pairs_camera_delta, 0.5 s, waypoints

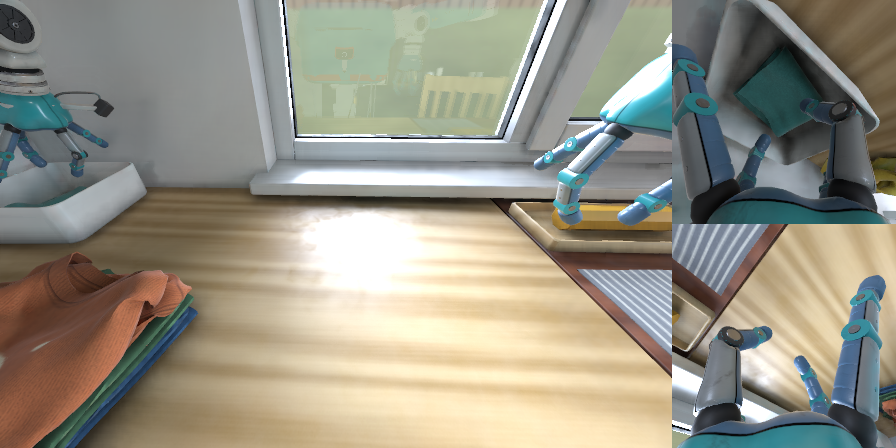R 257 -11 231, -1 82 57, -100 -2 2, 39, tips 0 -26 123, 90 0 114, 0 26 123, -96 0 108. L -510 -107 441, -24 78 58, 96 26 5, 50, tips 0 32 123, 96 0 109, 0 -32 123, -92 0 112. Base. Head 0 35. Camera 271, 0 -82 -58

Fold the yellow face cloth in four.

R: position x=+0 y=+0 z=+0 grip=+1 thumb thumb_x=+0 thumb_y=+1 thumb_z=+0 index index_x=+5 index_y=+0 index_z=-4 middle middle_x=+0 middle_y=-1 middle_z=+0 ring ring_x=+0 ring_y=+0 ring_z=+0 | L: position x=-2 y=-33 z=-34 rotation rx=-0.8 ry=+3.7 rz=-5.4 grip=-1 thumb thumb_x=+0 thumb_y=-1 thumb_z=+0 middle middle_x=+0 middle_y=+0 middle_z=+0 ring ring_x=-4 ring_y=+0 ring_z=-4 | base forward=+0 left=+0 turn_left=+0.0 | head pan=+0.0 tilt=+0.1
